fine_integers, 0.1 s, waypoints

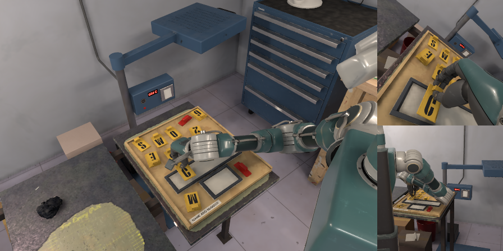R 511 -154 71, 8 -4 -100, 89 -45 9, 7, tips 15 36 124, 24 58 126, 6 58 125, -10 40 63, -21 39 56. Camera 172 328 808, 38 -62 -69, -87 -50 -4
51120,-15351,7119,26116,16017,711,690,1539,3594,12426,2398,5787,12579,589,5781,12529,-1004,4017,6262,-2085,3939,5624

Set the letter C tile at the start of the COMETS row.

52546,-12795,7619,26913,17236,-654,0,1738,5298,11790,2225,4902,12290,536,5005,12207,-1000,4021,5855,-1992,3905,5408
